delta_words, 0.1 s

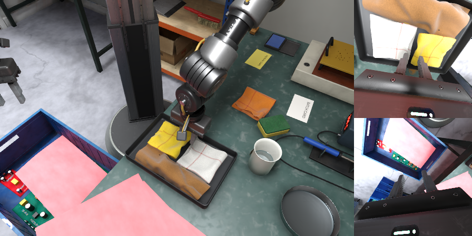R -474 531 477, 2 99 -10, 99 0 16, 45. L 35 661 435, -5 100 3, -84 -5 54, 27. Base. Camera 741, 0 79 61, 100 0 0

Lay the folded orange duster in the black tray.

R right 0 tipaway 0 L right 8 up 5 away 8 ccw 4 B500500500
